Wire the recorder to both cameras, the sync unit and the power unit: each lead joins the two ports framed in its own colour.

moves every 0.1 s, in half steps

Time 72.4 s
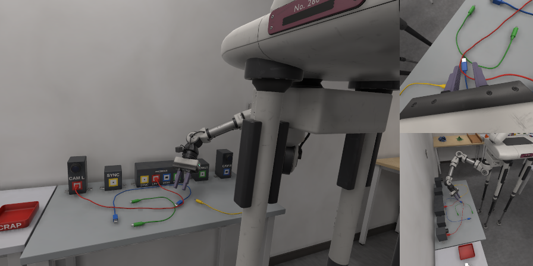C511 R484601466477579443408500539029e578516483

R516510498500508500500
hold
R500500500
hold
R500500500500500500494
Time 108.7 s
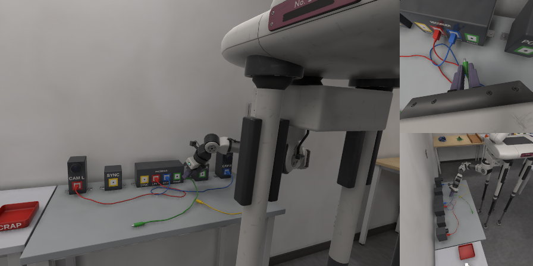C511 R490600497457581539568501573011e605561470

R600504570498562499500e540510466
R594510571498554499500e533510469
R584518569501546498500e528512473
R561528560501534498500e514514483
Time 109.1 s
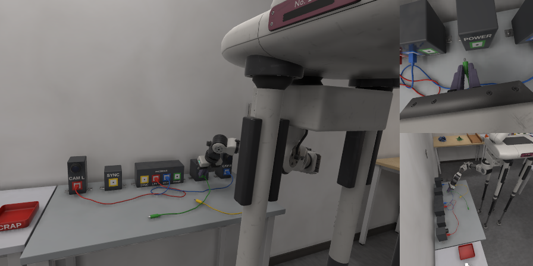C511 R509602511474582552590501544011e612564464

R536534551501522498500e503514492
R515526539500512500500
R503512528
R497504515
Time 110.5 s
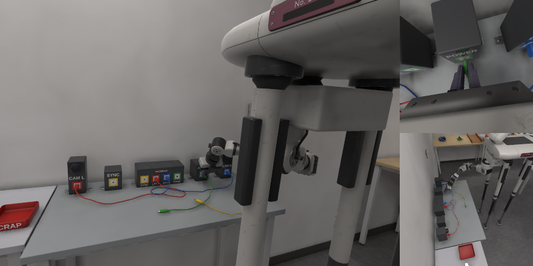C511 R511606521479582554593499537011e611565464

R494500515
R492500519
R491500523
R490500525
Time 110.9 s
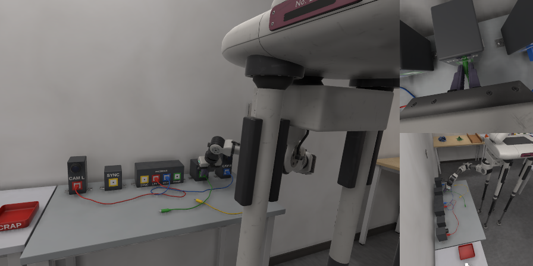C511 R510606523479583552593499537011e609565466

R492500519
hold
R497500512
R499500504
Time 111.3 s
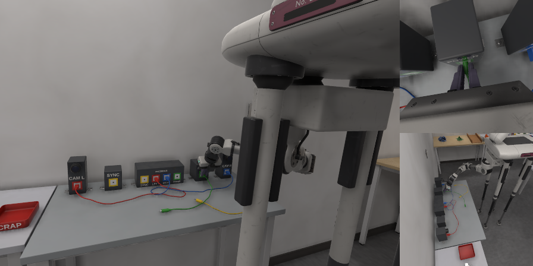C511 R510606523480583552593499537011e608565466

R500500500e509498494
R501500498
hold
R501500498
hold
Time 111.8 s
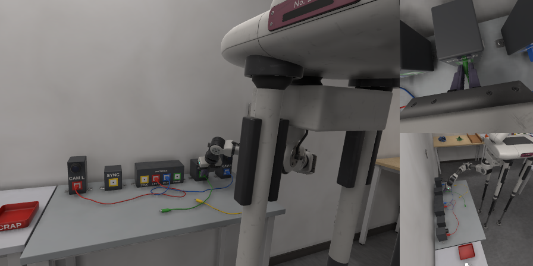C511 R510606523479581554593500537011e609565466

hold
R501500498498500499515
hold
hold
hold
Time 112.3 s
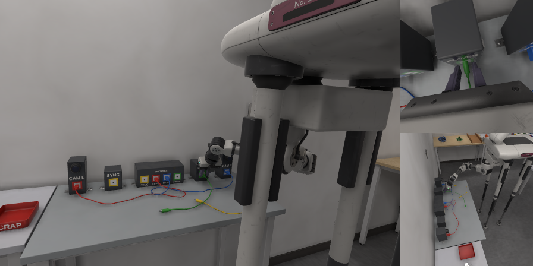C511 R510606523479582553593499537026e610565466

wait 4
R502486489
R502472475500498500500
R497458454502488501500
R488458436500476500500
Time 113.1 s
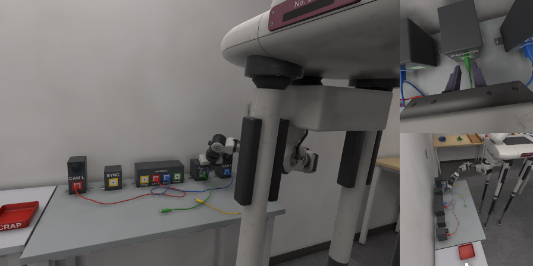C511 R510602518477582553592499540026e611563465

R471468415500460500500e522480489
R455484399500446500500e520482489
R446496391500432500500
R443498389498424499500
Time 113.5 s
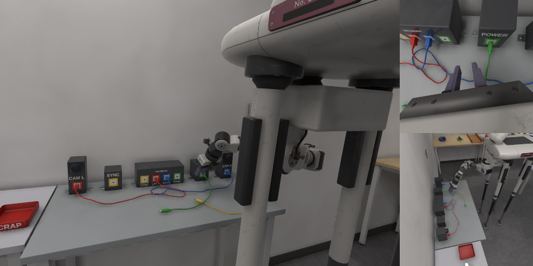C511 R502597499460582542572499570026e615560462

R443500389497422501500
R443502391497420501500
R443502391499420502500e483478522
R443502391499420502500e468478534
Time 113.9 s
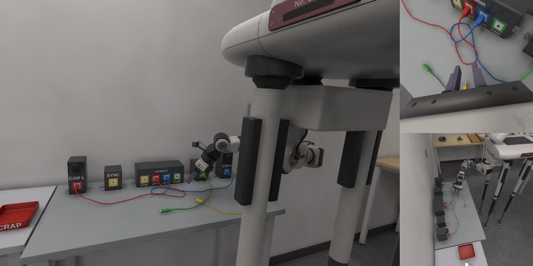C511 R491597477445582514524499597026e614556465

R443504391500426500500e455490542
R447510396500434500500
R454518408499446502500
R464524425497460501500
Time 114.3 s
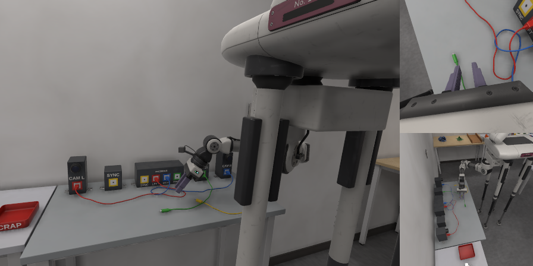C511 R480599456444582488478499597026e604556473

R474524446498474499500
R483520464500484500500
R491512482
hold
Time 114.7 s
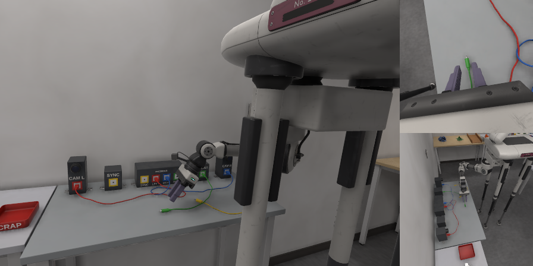C511 R476603447446582480465500594026e597559476

hold
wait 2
R494512498
R488524499
R482540498
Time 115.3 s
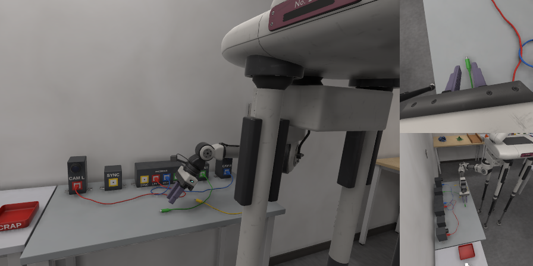C511 R475606447446582480465500594026e596560476

R481550497e478520504
R485546494e479518503
R491532496e487514501
R497516498e494510498
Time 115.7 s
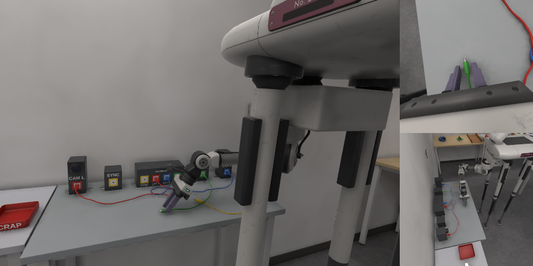C511 R472614446446582480465500594026e593564477

Re498502499
hold
R502500501499500497474
hold
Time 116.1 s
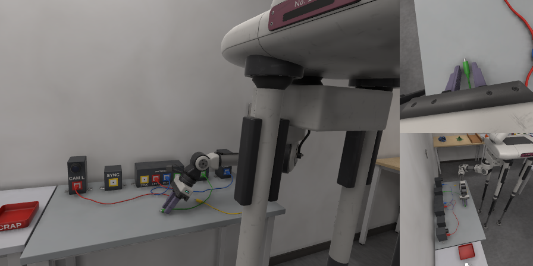C511 R472615446447582480465500594026e592564477

R500500500500500500500
hold
hold
hold
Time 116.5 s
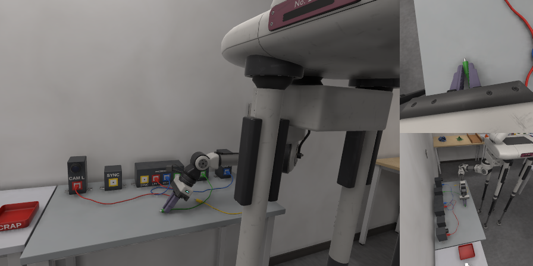C511 R472615446447582480465500594012e592564477

hold
hold
R500484500500502500500
R501464503500506500500
R500444510500516500500
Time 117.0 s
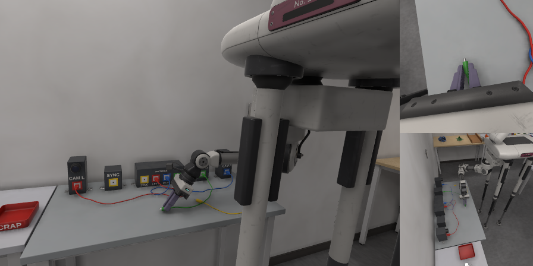C511 R472612446446582481467500594011e592563477

R501436523500530500500
R502444550500548500500
R506458577500562500500
R508478592500572500500
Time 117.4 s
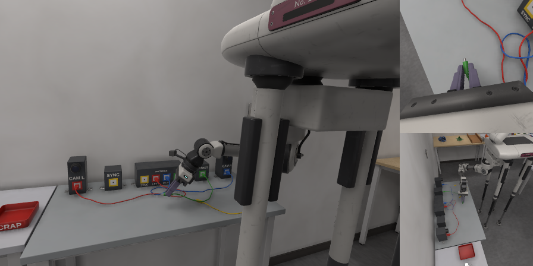C511 R473601456443582498497500600011e594561477

R509492598500578500500
R508502599500580500500e482520502
R508504599501580498500e469518510
R509504600501580498500e459516514
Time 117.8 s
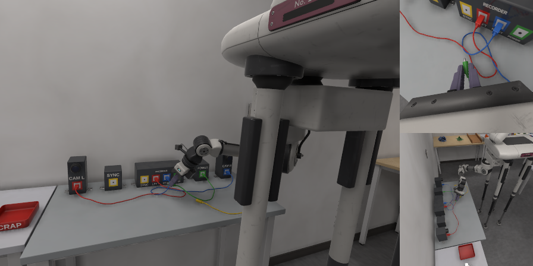C511 R474600476450582528549500587011e592565477

R511504602501580498500e453514516
R514510597500572500500e458512512
R516518591502562501500
R519528576501546498500
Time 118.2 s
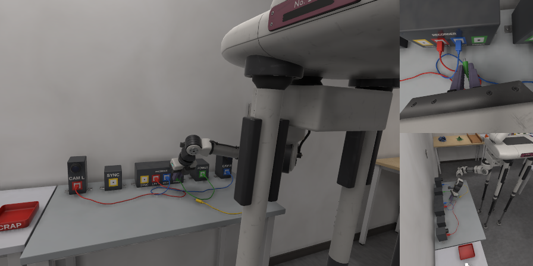C511 R477602495470582549586501552011e584568479

R518532558501534498500
R511526541500518500500
R504514529500508500500
R500504517
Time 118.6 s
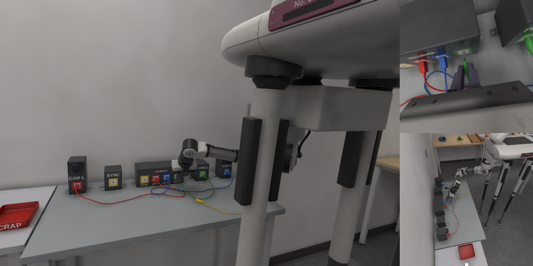C511 R480607505479582553593500537011e582571478

hold
hold
hold
R499500502502500501500
R497500505
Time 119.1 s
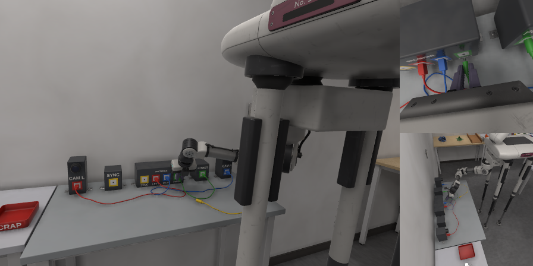C511 R479607506479582553593500537011e582571478

R496500509
R494498513
R494498513e494490505
R495500514
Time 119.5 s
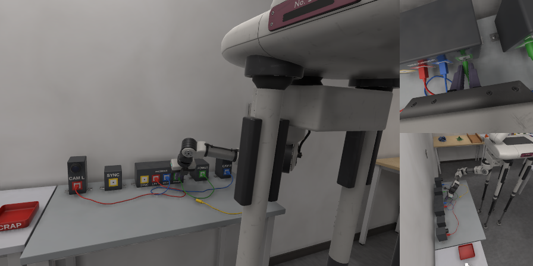C511 R478606508479582553593500537011e581570479

R493500517
R492500519
R490500522
R489502527
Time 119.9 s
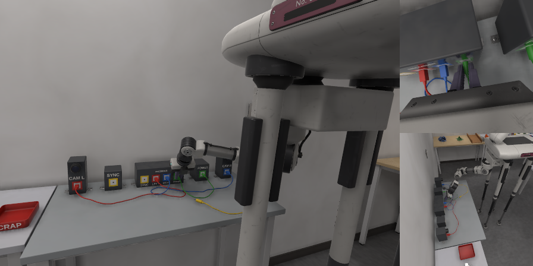C511 R478606510479583552593500537011e580569480

R491502520
R492500519
R494500513
R498500506
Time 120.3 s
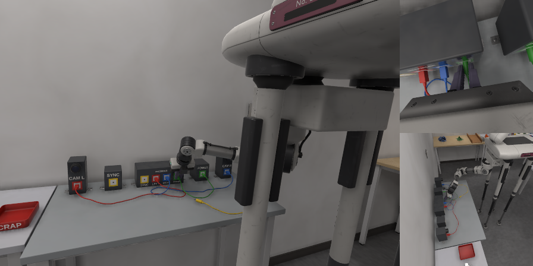C511 R478606510480583552593500537011e580569480

R499500502
R501500498
hold
hold
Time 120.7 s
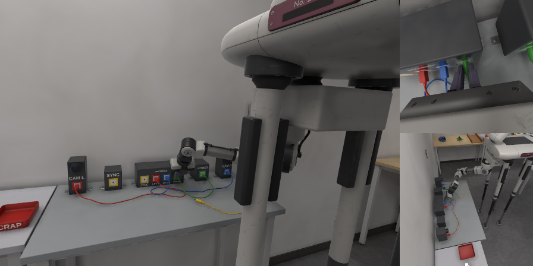C511 R478607510479582553593500537011e580570479

R499500497501500498514
hold
R499500497500500500500
hold
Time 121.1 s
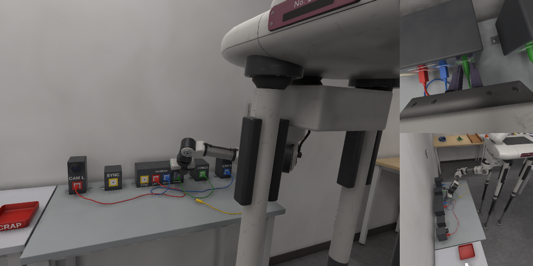C511 R478607510479582554593500537024e580570479

hold
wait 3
R504486493
R516472484e513484502
R540458474
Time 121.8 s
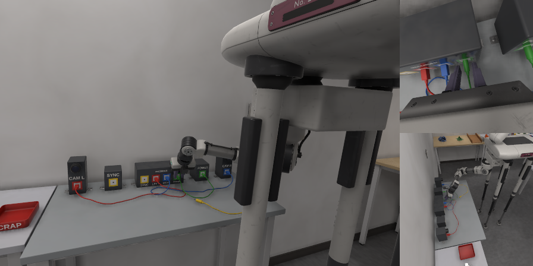C511 R479604508479582553593500537025e581569479

R565456469498500499500
R587468472494500498500
R604486479494500498500e596494454
R613496483492500497500e608494440
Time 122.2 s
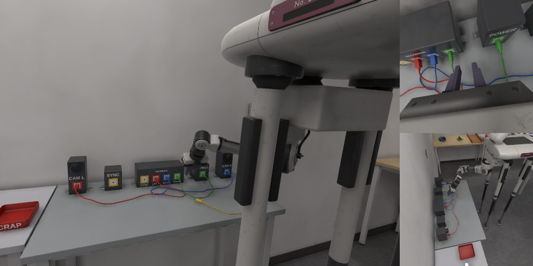C511 R495598503479583551593500537025e596567474

R616500482492500497500e606494429
R615502484491500496500e603496420
R615504484491498496500e597494411
R614502485492498497500e591492402
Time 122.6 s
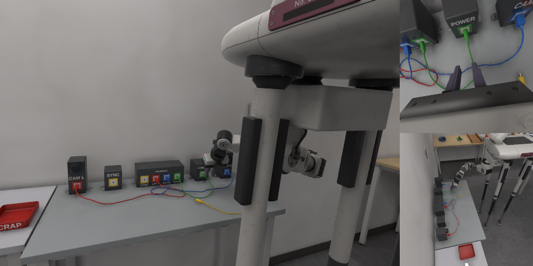C511 R519598500481586546593500538025e618566457

R614502485492500497500e585490396
R612504484492500497500
R612508484493500496500
R605516484493500496500
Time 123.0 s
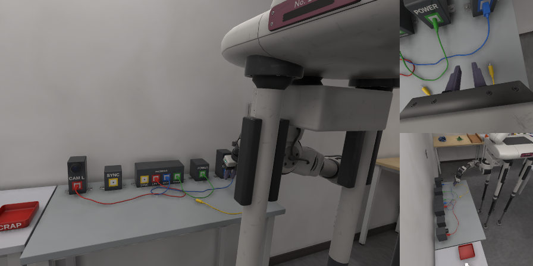C511 R542599496482589542592500538025e634564435

R595526485
R571528488496500499500
R546522493
R522512496
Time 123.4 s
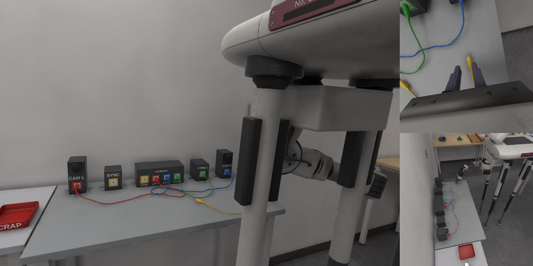C511 R557604494483590540592501538025e639565417

hold
R500502500
hold
R499502502
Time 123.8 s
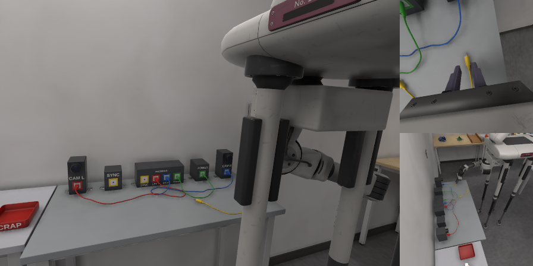C511 R558604494483590539592500538025e639565416

R498510506e501494506
R498524511e496500509
R495540514498500499500e493514510
R494548515
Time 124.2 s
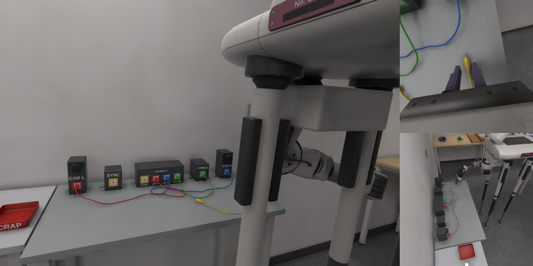C511 R558609495483591539592500538025e639566417

R495542514
R496532509
R498516503
hold
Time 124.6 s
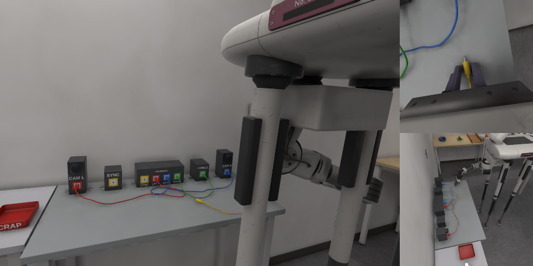C511 R557616498484591539592500538025e637569418

hold
R500500500500500500475
hold
hold
hold
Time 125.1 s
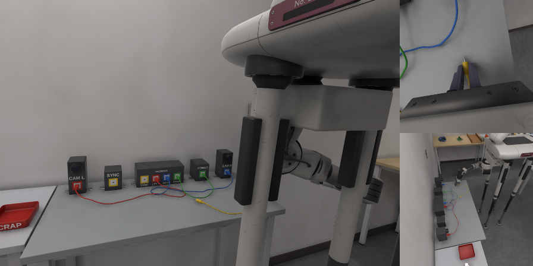C511 R557616498484591539592500538011e637569418

hold
hold
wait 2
R500484500
R498464499
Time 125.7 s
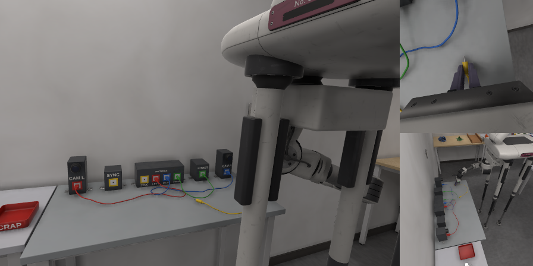C511 R557614498484591539592500538011e638569418

R487438498
R467426495
R435440492e483476578
R409466489e462486602
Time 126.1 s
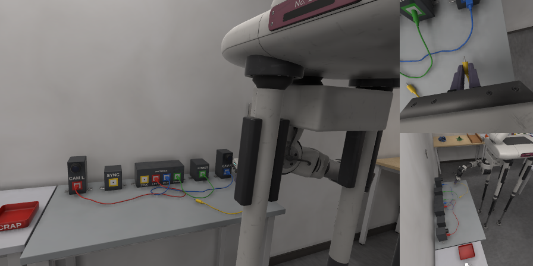C511 R548601496484591539592500538011e637564427

R392486487e448498612
R386496486500500500500
R386502486
R386502486
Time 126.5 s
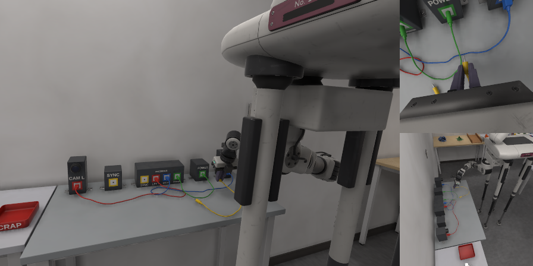C511 R525600493484591539592500538011e624565451

R386502486e403506601
R386502486e395502593
R388502487e391502583
R388502487e387504571
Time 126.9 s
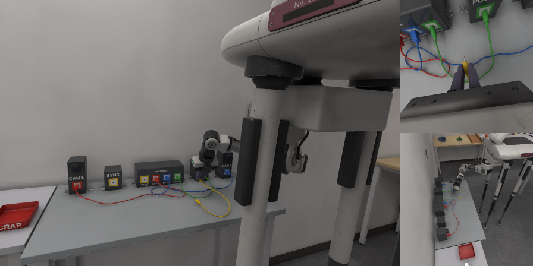C511 R501601491484591539592500538011e603566470

R386502486e381502562
R386500486e380500552
R388502487e380496542
R388502487
